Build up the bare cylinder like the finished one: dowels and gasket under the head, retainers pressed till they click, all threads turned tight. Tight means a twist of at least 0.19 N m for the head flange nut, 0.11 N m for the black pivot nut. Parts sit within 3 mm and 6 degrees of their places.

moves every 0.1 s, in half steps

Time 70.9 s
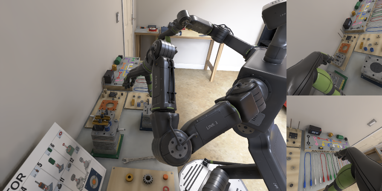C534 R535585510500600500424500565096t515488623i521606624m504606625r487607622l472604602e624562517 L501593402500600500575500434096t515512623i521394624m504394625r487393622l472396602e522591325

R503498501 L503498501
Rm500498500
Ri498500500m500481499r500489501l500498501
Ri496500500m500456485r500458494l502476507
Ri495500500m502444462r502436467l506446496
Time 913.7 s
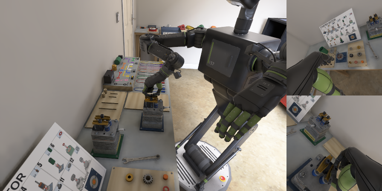C534 R515622430496600498401496485002t518535606i518560608m506543573r490541564l479539558e510573505 L565577334500600501591500542096t515512623i521394624m504394625r487393622l472396602e644575323

Rt504527480i507473477m500500497r500500497l501500497
R504496502500502500500t504528479i507471477m500500497r500500497l501501498
R502496504500512500500i507471476m500500497l501500498
R502498506500522500500m500500497r500500497l500500498e497488480
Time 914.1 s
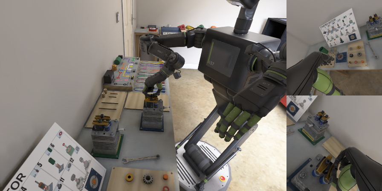C534 R515622430496600498400496491001t517536606i518560608m506543569r490540561l479540555e510573504 L565577334500600501591500542096t515512623i521394624m504394625r487393622l472396602e644575323

R502498506500526500500m500500497l500500498e497480474
R502498508500526500500e497474474
R502498510500526500500i507470475m500500497r500501497l500501498e499474472
R502498510500526500500e499474474
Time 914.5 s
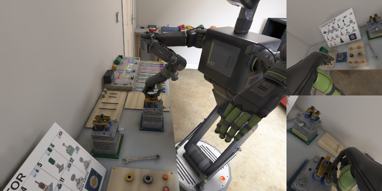C534 R515622430496600499401496510001t517536606i519560608m506544565r490541558l479540553e509568498 L565577334500600501591500542096t515512623i521394624m504394625r487393622l472396602e644575323

R502498510500518500500
Rm500501498r500501498l500501499
hold
hold
Rt504522484i505475482r500501500e500494500
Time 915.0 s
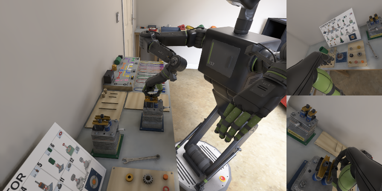C534 R515622430496600499401496515001t517536606i519560608m506544563r490542556l478541552e509566496 L565577334500600501591500542096t515512623i521394624m504394625r487393622l472396602e644575323

R502498508t501508496i501490496r500500501e500486496
R502498506t500499500i500501500m500500501e500482494
Rt500497500i500504500r500499500e500482496
Rt500494501i500506499
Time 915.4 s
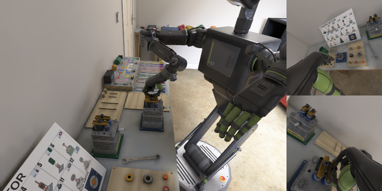C534 R515622430496600499401496515004t517535606i519562609m506544564r490542557l478541552e509563495 L565577335500600501591500542096t515512623i521394624m504394625r487393622l472396602e644575323

Rt500492501i499506499m500499505r500500503l501498503e500486498
Rt500495500i499502499m500500506r500500504
R500498500m500500506r500499504l500498505
Rt501500499m500500506r500498504l500499504
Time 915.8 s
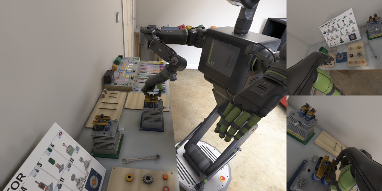C534 R515622430496600499401496515012t517528607i518566608m506544570r490541561l479539555e509561495 L565577334500600501591500542096t515512623i521394624m504394625r487393622l472396602e644575323

Ri500499500r500498503
R500498502500498500500r500499503l500500503
R500498502500484500500e500472510
R500498502500472500500e502462514
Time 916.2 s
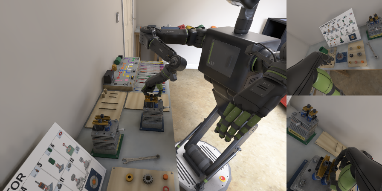C534 R515622430496600499401496510011t518528606i518565608m506544574r490539564l478539559e509559495 L565577334500600501591500542096t515512623i521394624m504394625r487393622l472396602e644575323

R502498502500480500500m500500501r500501501
Rl501500500
Rr500501501
hold
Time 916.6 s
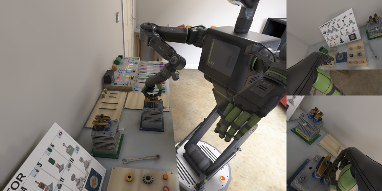C534 R515622430496600499400496501011t518528606i518565608m506544574r491540565l479539559e509556497 L565577334500600501591500542096t515512623i521394624m504394625r487393622l472396602e645575323

Rt500505500i501495500
hold
Ri501495500
R502498502500498500500i499500500
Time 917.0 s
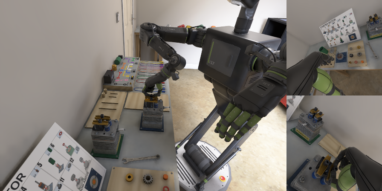C534 R515622430496600499400496501005t518533606i519561608m506544574r491540566l479539559e509556497 L565577334500600501591500542096t515512623i521394624m504394625r487393622l472396602e644574323

R502498502t500501500
Rt500502500
Rt500503500
Rt500503500
Rt500503500
Rt501509494i502488494m500500498r499500499l500500499
R500498504500502500500t503520486i505478486m500500497r500500497l500500498
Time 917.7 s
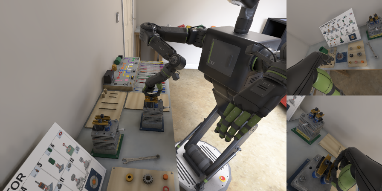C534 R515622430496600499400496501001t518536606i518561608m507544573r490540565l479539559e509556497 L565577334500600501591500542096t515512623i521394624m504394625r487393622l472396602e644574323

R500498504498512500500t504527478i507472478m500500497l501500497
R502498506498520500500m500500497r500500497
R502498508500524500500t505529477m500500497r500500497l501501497e503490476
R502498510500526500500m500500497e505474474
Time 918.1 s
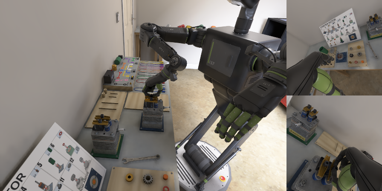C534 R516622430496600499401496515001t517537606i518561608m507544570r490540561l479539555e509556494 L565577334500600501591500542096t515512623i521394624m504394625r487393622l472396602e644575323

R502498512500526500500m500500497r500500497l500500498e505472476
R502498514500524500500i507471477m500500497r500500497l500500498e507472476
hold
R504498514502506500500m500500497r500501498l500501498
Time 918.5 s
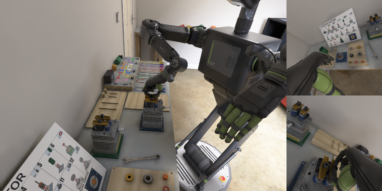C534 R516622430496600499404496527000t517537607i519561608m507544566r491540558l479540553e511550490 L565577334500600501591500542096t515512623i521394624m504394625r487393622l472396602e644575323

hold
hold
R502500510t504522483i505477484m500501499
R502500506t501508495i501491496m500501500
R500500506t500499500i500501500m500500501
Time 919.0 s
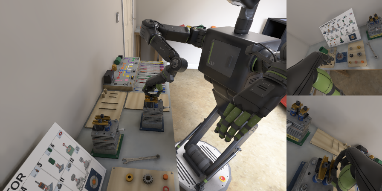C534 R515622430496600500404496528001t518537607i518561608m507545564r491541557l479540552e511550489 L565577334500600501591500542096t515512623i521394624m504394625r487393622l472396602e644575323

R500500504t500497500i500503500
Rt500495501i500506500
R500498502t499492501i499506500m500499504r500500502l500498502
Rt500494500i500502500m500500506r499501504l500499505
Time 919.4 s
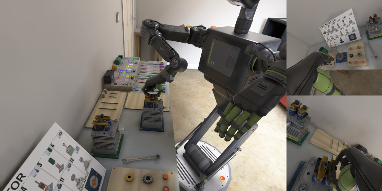C534 R515622430496600500404496528009t518531607i518566608m507544566r491541558l479540552e511551489 L565577335500600501591500542096t515512623i521394624m504394625r487393622l472396602e644575323

Rt500497499i500499499m500500506r499500505
R502498502m500500505l500500503
Rl500500502
Ri499499500m500500502r500500502
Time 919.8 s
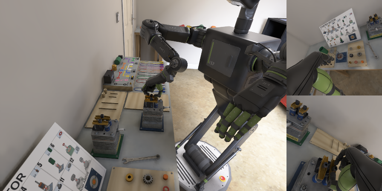C534 R516622430496600500404496528011t518528606i518565607m507543573r490541563l478539558e511550489 L565577334500600501591500542096t515512623i521394624m504394625r487393622l472396602e644575323

Rr500500502l501500502
Rr500500502
Rr500500502
Rl500500501
Rr500499501
R502490502
R502478504
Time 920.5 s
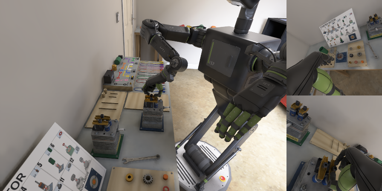C534 R516620430496600500404496528011t518529606i517565608m507543574r490540566l479539560e511550489 L565577334500600501591500542096t515512623i521394624m504394625r487393622l472396602e644575323

R500470500498496500500
R500470494500486500500
R500476488500472500500
R497484478500458500500
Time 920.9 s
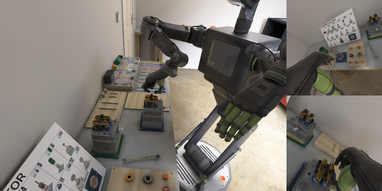C534 R515615428496600499401496513011t518529606i517565608m507543574r490540566l479539560e511547491 L565577334500600501591500542096t515512623i521394624m504394625r487393622l472396602e644575323

R497490474500452500500e501486520
R497492476500454500500e501486520
R499498484500464500500
R500512492498480500500
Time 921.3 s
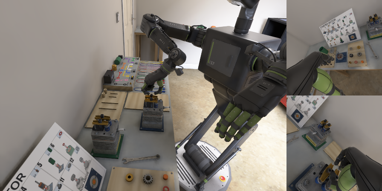C534 R515615423496600499402496483011t518529606i517565608m507543574r490540566l479539560e511545495 L565577334500600501591500542096t515512623i521394624m504394625r487393622l472396602e644575323

R500518500
hold
R502500502500500500500
hold
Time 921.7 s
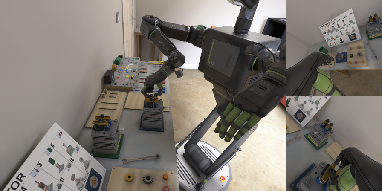C534 R515617422496600498402496482011t518529606i517565608m507543574r490540566l479539560e511546495 L565577334500600501591500542096t515512623i521394624m504394625r487393622l472396602e644575323

hold
R500506504500500500500
R500514504
R500516504
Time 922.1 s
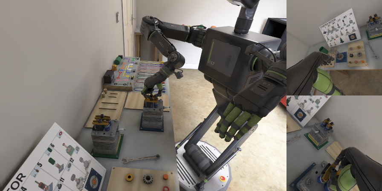C534 R515619422496600498402496482011t518529606i517565608m507543574r490540566l479539560e511547495 L565577334500600501591500542096t515512623i521394624m504394625r487393622l472396602e644575323

R500512504
R502512504
R502510502
R502504502
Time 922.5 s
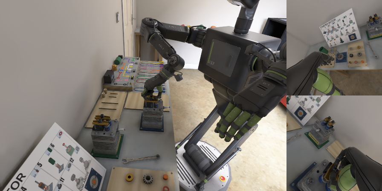C534 R515622422496600499402496482011t518529606i517565608m507543574r490540566l479539560e510549494 L565577334500600501591500542096t515512623i521394624m504394625r487393622l472396602e644575323

R500500502500500500500
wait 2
Rt500505500i501495500
R502498502
Ri501495500
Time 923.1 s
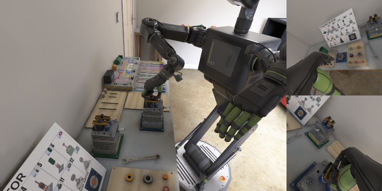C534 R515622422496600499402496482006t518532606i518562608m507543574r490540566l479539560e510550494 L565577334500600501591500542096t515512623i521394624m504394625r487393622l472396602e644575323

Rt500502500i499500500
hold
R502498502t500502500i500501500
Rt500503500
hold
Rt500498499i500499499
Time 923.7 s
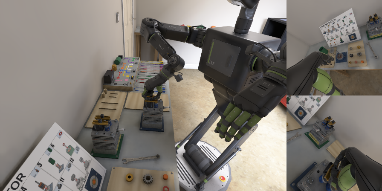C534 R515622422496600499402496482003t518535607i518562608m507544574r490540566l479539560e510550494 L565577334500600501591500542096t515512623i521394624m504394625r487393622l472396602e644575323

R500498502500502500500t501510493i502488493m500500499r500500499l500500498
R500498504500510500500t503521485i505478485m500500497r500500497l501500497
R500498504500518500500t505528479i507473479
R502498506500522500500m500500497r500500497l501501497
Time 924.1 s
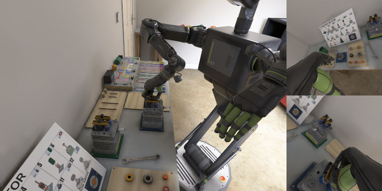C534 R515622422496600499401496491002t517536606i518561607m507544571r490540563l479539557e510550492 L565577334500600501591500542096t515512623i521394624m504394625r487393622l472396602e644575323

R502498508500524500500t505529479m500500497r500500497e503498478
R500498508500524500500t505528478i507472478m500500497l501500498
R500498510500522500500m500500497r500500497l500500498
R502500512500524500500
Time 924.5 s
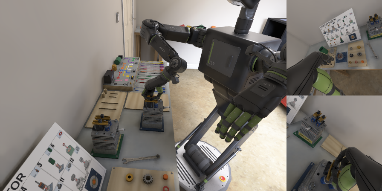C534 R515622422497600499400497507001t517537606i518561608m507544567r490540560l479540554e511550488 L565577334500600501591500542096t515512623i521394624m504394625r487393622l472396602e644575323

R502498512500524500500m500500497r500501497l500500498
hold
R502500512500506500500m500500497r500501498l500501498
hold
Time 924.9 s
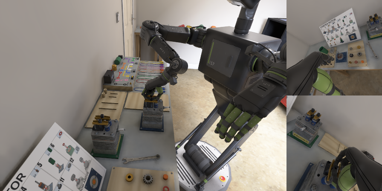C534 R515622422496600499401496516001t517537606i518561608m507544564r490541558l478540552e511551486 L565577334500600501591500542096t515512623i521394624m504394625r487393622l472396602e644575323

hold
R502500514502506500500m500501499r500501499l500501499
R502498514502512500500
hold
